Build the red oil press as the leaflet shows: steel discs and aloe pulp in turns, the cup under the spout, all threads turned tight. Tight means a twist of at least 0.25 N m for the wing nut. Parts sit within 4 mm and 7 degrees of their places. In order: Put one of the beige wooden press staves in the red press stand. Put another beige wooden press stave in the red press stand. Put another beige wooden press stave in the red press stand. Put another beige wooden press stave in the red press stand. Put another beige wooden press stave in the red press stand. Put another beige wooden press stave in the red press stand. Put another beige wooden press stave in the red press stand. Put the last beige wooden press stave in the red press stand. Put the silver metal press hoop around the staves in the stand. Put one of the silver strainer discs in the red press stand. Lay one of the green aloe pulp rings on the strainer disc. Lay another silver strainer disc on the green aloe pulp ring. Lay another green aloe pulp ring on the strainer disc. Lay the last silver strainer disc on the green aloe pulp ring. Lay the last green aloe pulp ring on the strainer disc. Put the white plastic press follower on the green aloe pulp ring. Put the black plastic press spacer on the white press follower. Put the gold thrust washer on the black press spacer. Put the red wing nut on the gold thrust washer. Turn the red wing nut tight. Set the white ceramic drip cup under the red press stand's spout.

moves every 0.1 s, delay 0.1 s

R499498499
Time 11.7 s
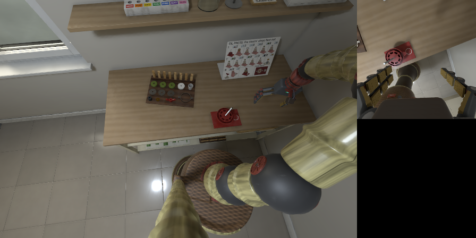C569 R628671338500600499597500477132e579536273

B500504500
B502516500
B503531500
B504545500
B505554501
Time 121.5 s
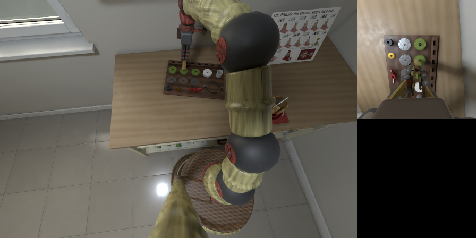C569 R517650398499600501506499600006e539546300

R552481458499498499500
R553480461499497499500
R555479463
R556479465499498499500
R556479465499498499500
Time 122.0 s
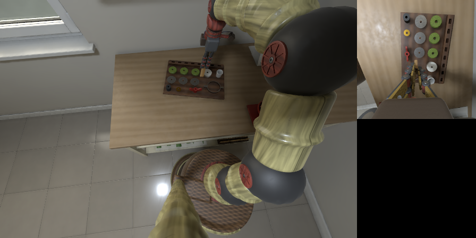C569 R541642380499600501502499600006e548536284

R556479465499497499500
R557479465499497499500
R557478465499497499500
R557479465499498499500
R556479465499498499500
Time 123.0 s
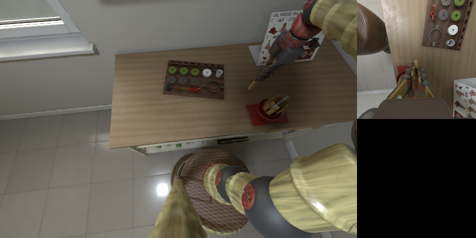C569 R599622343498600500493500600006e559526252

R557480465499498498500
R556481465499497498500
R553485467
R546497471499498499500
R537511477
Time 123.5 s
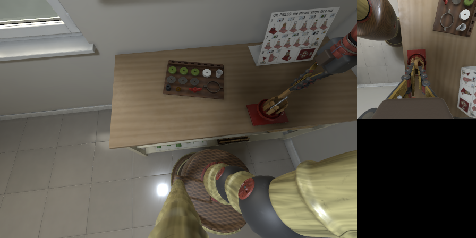C569 R624615328499600500490500599006e560525248

R525527485499499499500
R514537491
R506540496500499499500
R501536498
R499526499
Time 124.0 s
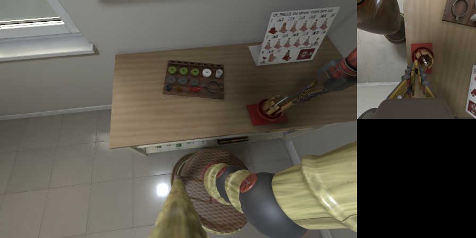C569 R633633322499600499488500599006e566528252

R499516499
R499506499
hold
hold
hold
hold
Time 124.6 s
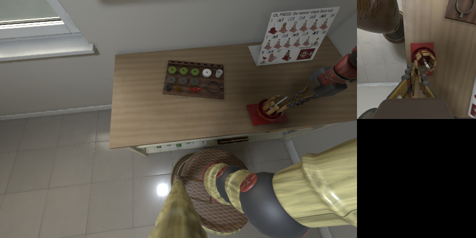C569 R633638322499600500488500599006e567528253

hold
R498499500
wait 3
R499502499
R500507499
R500514498
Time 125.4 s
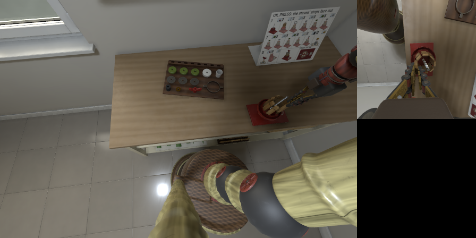C569 R633639323500600500488500599006e567528253

R500519498
R499517498
R499511499
R499504499
hold
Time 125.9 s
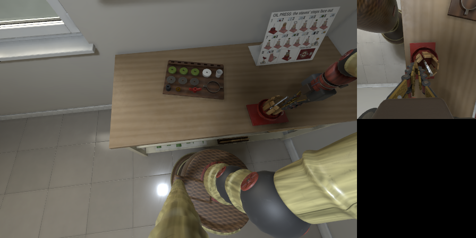C569 R633647322499600500488500599006e569530256

hold
R499501499
R500504499
R500507499
R499508499
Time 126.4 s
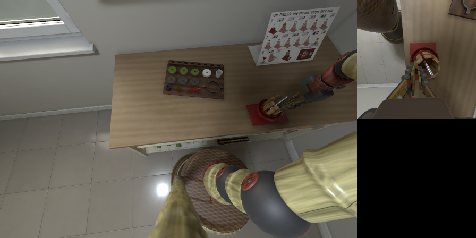C569 R633649322499600500488500599006e570530257

R499509499
R499508499
R499507499
R499505499
R499503499
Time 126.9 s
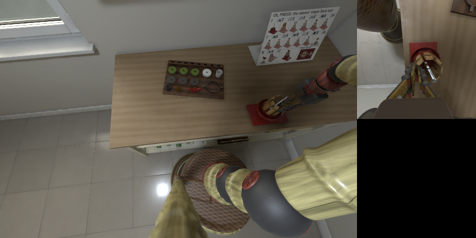C569 R633654322499600500488500599006e571531258

hold
hold
R499502499500500500510
R499502499500500500509
hold
hold
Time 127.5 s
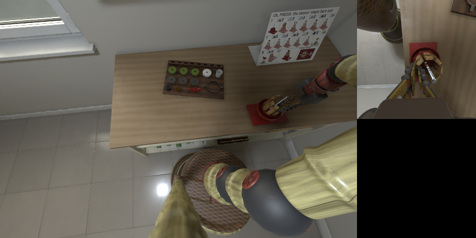C569 R633654323499600499488501599008e572531259

hold
hold
hold
hold
hold
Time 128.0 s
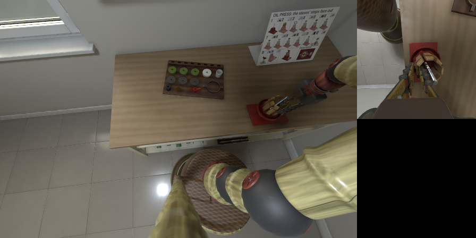C569 R633654322499600499488500599015e572531258

hold
hold
hold
hold
hold
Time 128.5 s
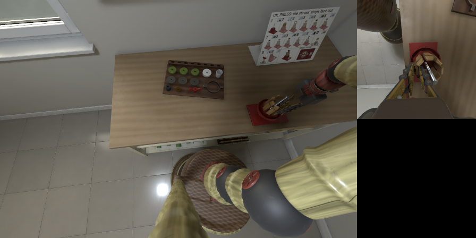C569 R633654322499600499488500599015e572531258

hold
R499494499
R499487499
R500476499
R499467499
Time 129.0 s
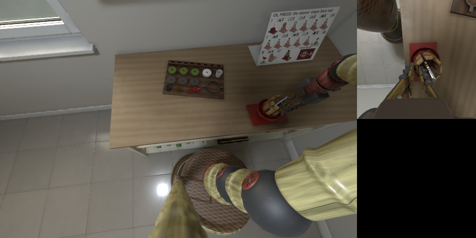C569 R633650322499600499488500599015e570530256

R497459501
R493456504500501500540
R486464510500502500540
R478478515500503500540
R470496522500504500540
